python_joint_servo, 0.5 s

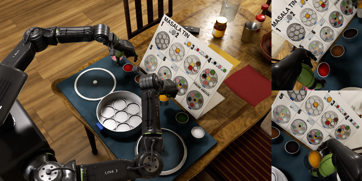R joints 78 28 -64 85 49 -85 48, 617 -130 114, 1 0 -100, 100 1 1, 33, tips 15 14 125, 15 79 125, 6 44 64, -10 41 57, -22 41 52. L joints 89 35 -82 78 74 -62 24, 631 150 98, -1 0 -100, -93 37 1, 45, tips 15 -6 124, 15 -88 125, 6 -44 75, -10 -40 66, -22 -39 60. Torso joints 256. Base. Camera 38 -652 1158, 38 48 -79, 77 -63 0
right.servo_j([1.368, 0.494, -1.108, 1.489, 0.850, -1.482, 0.841])
right.gripper.move(0.033)
right.move_thumb(0.015, 0.014, 0.125)
right.move_index(0.015, 0.079, 0.125)
right.move_middle(0.006, 0.044, 0.064)
right.move_ring(-0.010, 0.041, 0.057)
right.move_little(-0.022, 0.041, 0.052)
left.servo_j([1.553, 0.612, -1.439, 1.364, 1.283, -1.091, 0.420])
left.gripper.move(0.045)
left.move_thumb(0.015, -0.006, 0.124)
left.move_index(0.015, -0.088, 0.125)
left.move_middle(0.006, -0.044, 0.075)
left.move_ring(-0.010, -0.040, 0.066)
left.move_little(-0.022, -0.039, 0.060)
torso.move(0.256)
base.move(0.000, 0.000, 0.000)

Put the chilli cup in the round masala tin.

right.servo_j([1.348, 0.495, -1.133, 1.913, 0.847, -1.734, 1.178])
right.gripper.move(0.018)
right.move_thumb(0.016, 0.026, 0.123)
right.move_index(0.016, 0.067, 0.124)
right.move_middle(0.006, 0.045, 0.063)
right.move_ring(-0.010, 0.044, 0.055)
right.move_little(-0.022, 0.042, 0.051)
left.servo_j([1.540, 0.594, -1.426, 1.306, 1.336, -1.068, 0.296])
left.move_index(0.016, -0.088, 0.125)
left.move_little(-0.021, -0.039, 0.060)
